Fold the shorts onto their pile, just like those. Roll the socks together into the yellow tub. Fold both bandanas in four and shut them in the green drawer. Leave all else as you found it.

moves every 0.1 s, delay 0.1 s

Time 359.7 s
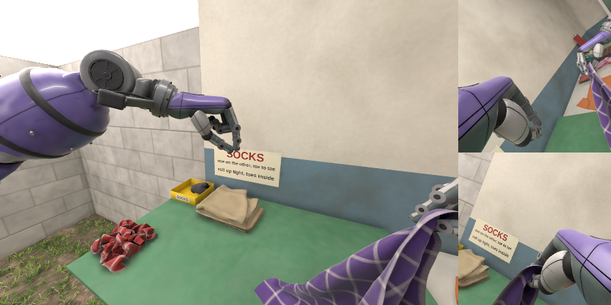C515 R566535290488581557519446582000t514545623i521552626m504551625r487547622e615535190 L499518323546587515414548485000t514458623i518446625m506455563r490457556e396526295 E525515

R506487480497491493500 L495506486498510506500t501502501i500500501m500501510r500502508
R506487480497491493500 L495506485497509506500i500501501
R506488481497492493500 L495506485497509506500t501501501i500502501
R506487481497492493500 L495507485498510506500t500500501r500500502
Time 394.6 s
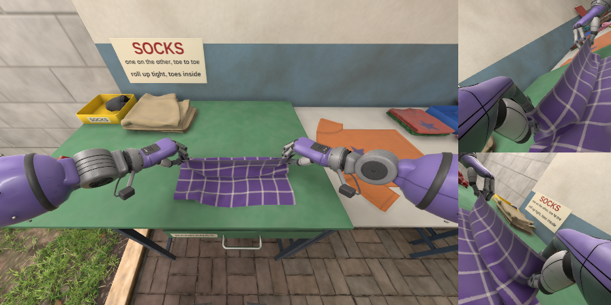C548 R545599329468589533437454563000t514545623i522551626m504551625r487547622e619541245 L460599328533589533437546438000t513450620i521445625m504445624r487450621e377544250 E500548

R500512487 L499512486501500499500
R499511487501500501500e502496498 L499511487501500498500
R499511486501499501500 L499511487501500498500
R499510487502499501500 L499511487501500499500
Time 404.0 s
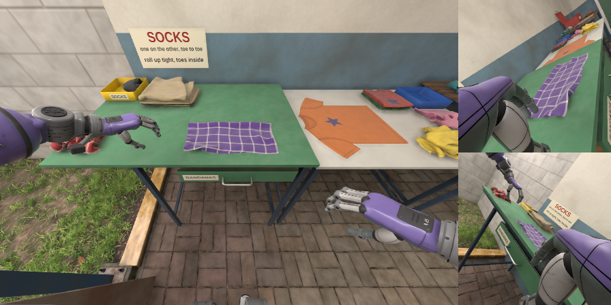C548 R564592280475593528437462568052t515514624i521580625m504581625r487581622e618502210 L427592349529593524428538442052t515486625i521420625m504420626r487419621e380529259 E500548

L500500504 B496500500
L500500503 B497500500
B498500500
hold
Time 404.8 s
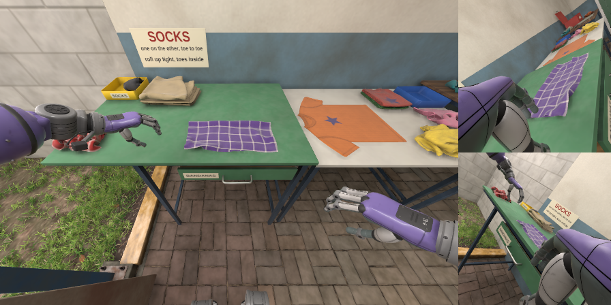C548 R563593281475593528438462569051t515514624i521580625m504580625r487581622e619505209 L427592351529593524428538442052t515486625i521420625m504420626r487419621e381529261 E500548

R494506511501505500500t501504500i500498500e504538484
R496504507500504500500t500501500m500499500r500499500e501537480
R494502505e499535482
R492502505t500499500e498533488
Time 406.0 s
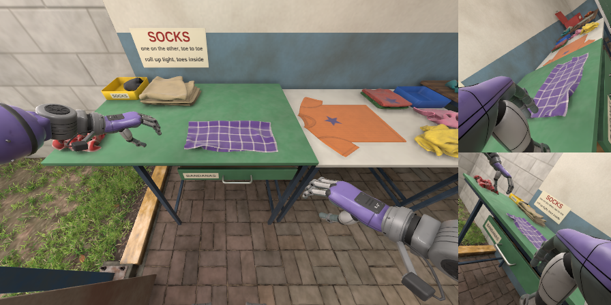C548 R555598291478592532447462576046t515517624i521577625m504577625r487577622e619541200 L427592351529593524428538442052t515486625i521420625m504420626r487419621e381529261 E500548

R493505509500504500500t500498500e508489528
R492506508500503500500e510481534
R489505509500503500500t500499500i500499500m500499500r500498500e509482538
R484507512500505500500t500504500i500498500e506484553
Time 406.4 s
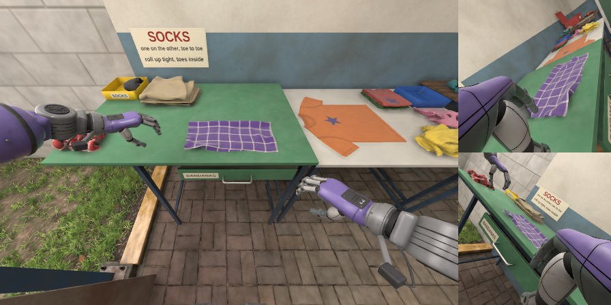C548 R552601295480592532450462578043t515518624i521576625m504576625r487577622e622538210 L427592351529593524428538442052t515486625i521420625m504420626r487419621e381529261 E500548

R479509515502507501500t500501500i500499500
R475510518503509502500i500499500m500499500r500498500e493491576
R469512521502511501500t500502500i500499500e481505582
R459516524502512501500t500499500e469524583
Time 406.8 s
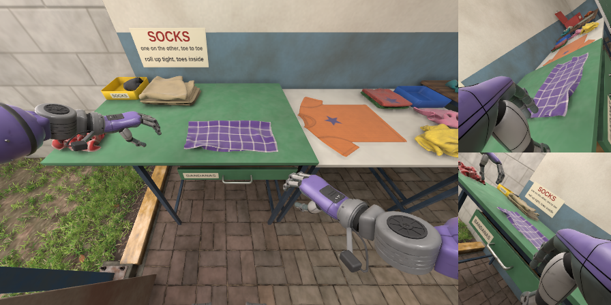C548 R544604301483592536459460582040t515520624i521574625m504575625r487574622e622532238 L427592351529593524428537442052t515486625i521420625m504420626r487419621e380529261 E500548

R455519525502513501500t500501500r500498500e459541571
R458520524502514501500t500510498i500494499m500497499r500497500e454544556
R461521523502514501500t500503500i500497500m500497500
R466522522502512500500t500503500i500498500m500498500r500497500
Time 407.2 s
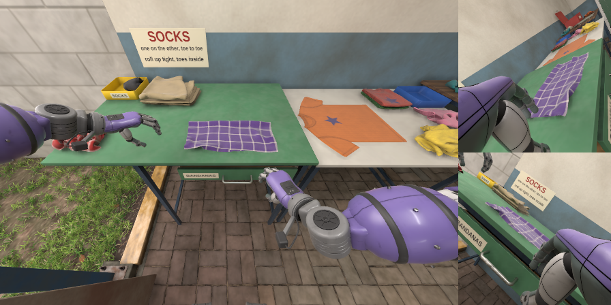C548 R526612312488590541476457587035t515523624i521572625m504574625r487572622e606547269 L427592351529593524428537442052t515486625i521420625m504420626r487419621e381529261 E500548

R469523522502511499500t500496501i500501501m500501501r500499500
R472523521502511499500t500502500i500497500m500496500r500498500e455527520
R473524520502511500500t500502500m500495500r500498500e456525516
R475525519501511500500t500501500i500499500m500499500e458524510
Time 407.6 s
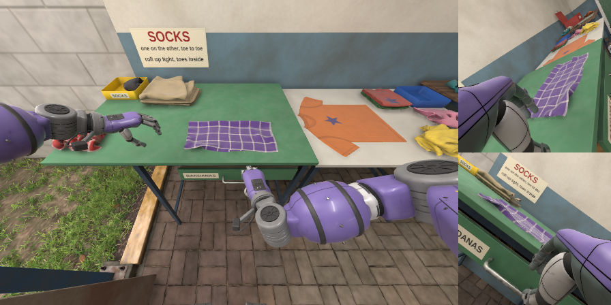C548 R512622322496589545491454589032t515524624i521569626m504572625r487569622e586561282 L427592351529593524428537442052t515486625i521420625m504420626r487419621e381529261 E500548

R484518512501507500500t500508498i500495499m500499499
R493507505501503500500t500501500i500499500m500498500
Rt500505499i500497499
Rt500496501i500502500m500501500
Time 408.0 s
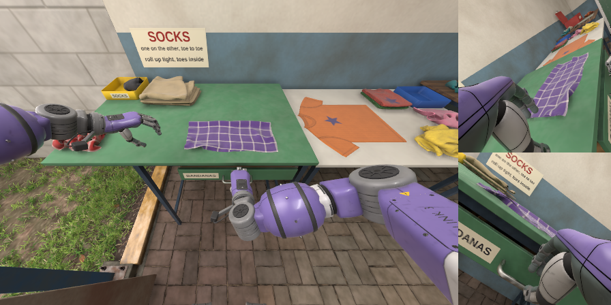C548 R504629327500588547501453588022t515530623i521565625m504568625r487567622e573568284 L427593351529593524428538442052t515486625i521420625m504420626r487419621e381530261 E500548

Rt500497501m499500500
Rt500497501i500502501m500499500
R500502502m500499500
R501510506
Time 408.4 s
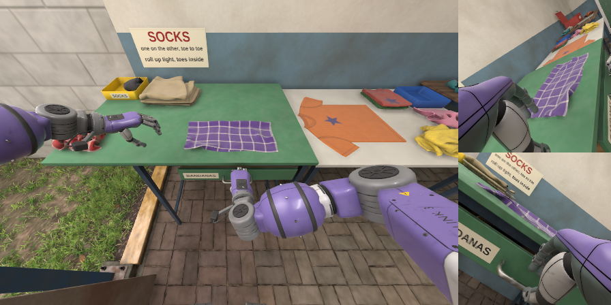C548 R505629327500588547501453588026t515526624i521567625m504567625r487567622e573568284 L427593351529593524428538442052t515486625i521420625m504420626r487419621e381530261 E500548

R501517509
R500517509t500501500
R500515508
R500511505e495502501
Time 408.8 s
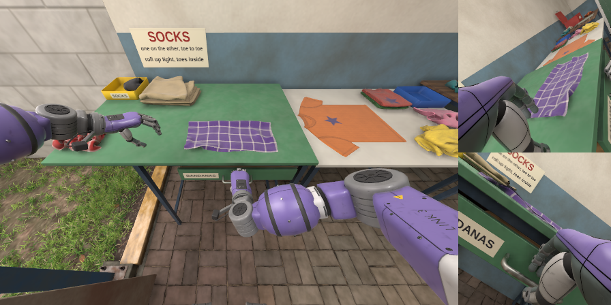C548 R505636331500588547501453588025t515527624i521567626m504567625r487567622e572571283 L427593351529593524428538442052t515486625i521420625m504420626r487419621e381530261 E500548

R500507503
hold
R500501501m500502501
Rt500501500i500498500m500501501r500498500
Rt500502500r500496500
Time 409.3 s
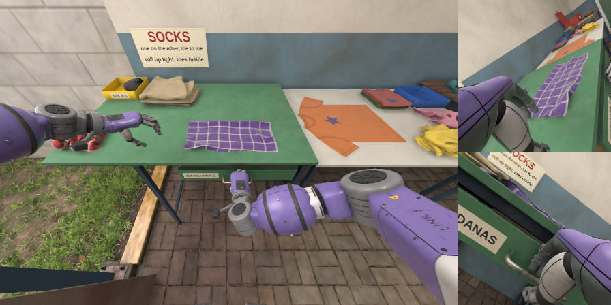C548 R505638332500588547501453588024t515527624i521567626m504565625r487567622e570571284 L427592351529593524428538442052t515486625i521420625m504420626r487419621e381529261 E500548

Rt501510498i500494499m500499500
Rt501519495i499489497m500496499
Rt502521493i499488496m500494498r500497500
Rt501516494i500491497r500495500
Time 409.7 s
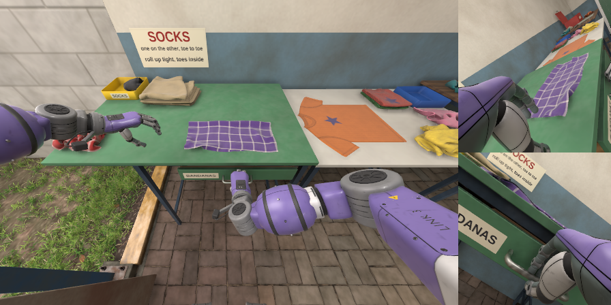C548 R505638332500588547501453588007t516538622i521557623m504562624r487563622e570571284 L427592351529593524428538442052t515486625i521420625m504420626r487419621e381529261 E500548

Rt502518492i500493497m500496498
Ri500492497m500496499
Rr500498500
Rt502517493i499491497
Rt502519492i499490497m500496499r500497500
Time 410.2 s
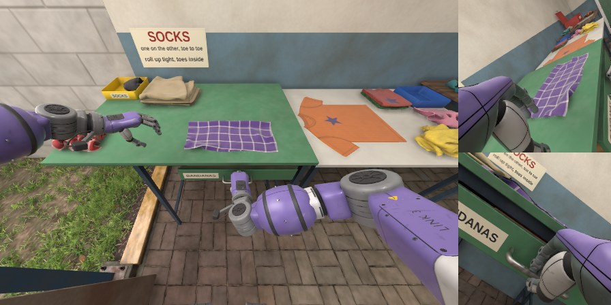C548 R505639332501588547501453588000t516541622i520555623m504557623r487558622e570572283 L427592351529593524428538442052t515486625i521420625m504420626r487419621e381529261 E500548

hold
Rt502520491i500490496m501496499r501495498
Ri500489496m501496499r501495498
Rt502521491
R500497501m500496499
hold
Rt502522490
hold
Rr500497499
R500497500
R500497499499500500500
R500497497t503522490
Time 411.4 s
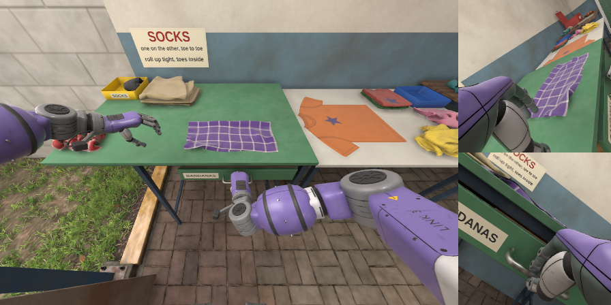C548 R505639332500588547501453588000t516541622i521553624m504554624r487556622e570572283 L427592351529593524428538442052t515486625i521420625m504420626r487419621e381529261 E500548

R500497494m500497498
R499497491i499489495r501496498
R499497489499500500500
R500497488
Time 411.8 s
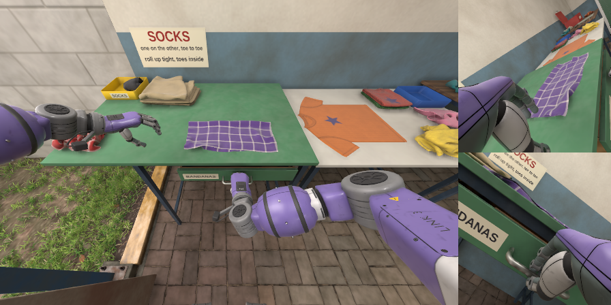C548 R505639330500589546501454589000t516542622i521554624m504555624r488557622e571572283 L427592351529593524428538442052t515486625i521420625m504420626r487419621e381529261 E500548

R499497487498500500500
R499497485
R499497483498500500500e502500499
R499497480e501500499
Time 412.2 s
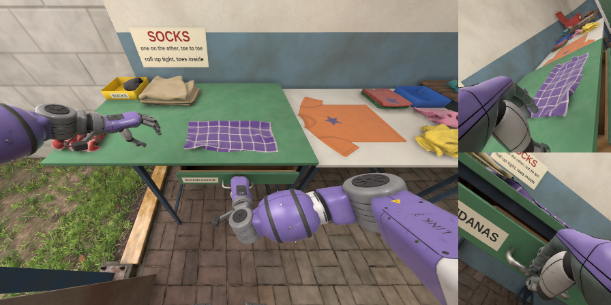C548 R505639325500590544501456590000t516542622i521554624m504555624r488557622e572573282 L427592351529593524428538442052t515486625i521420625m504420626r487419621e380529261 E500548

R499497478498500500500e502502498
R499497475e502504496
R499497473498500500500t502520491m500495497r500496498e502505495
R499497471e501506495
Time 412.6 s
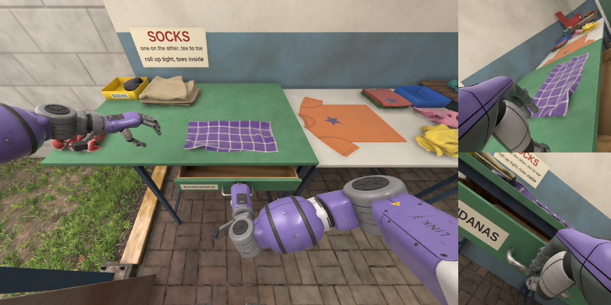C548 R505639317501591542501458591000t516542622i521554624m504555624r488557622e572574281 L427593351529593524428538442052t515486625i521420625m504420626r487419621e381530261 E500548

R499497470498500500500e501507494
R499497467t502521490i498486494m501494497e500508493
R499497466498500500500e499509493
R499497464498501500500e498511492
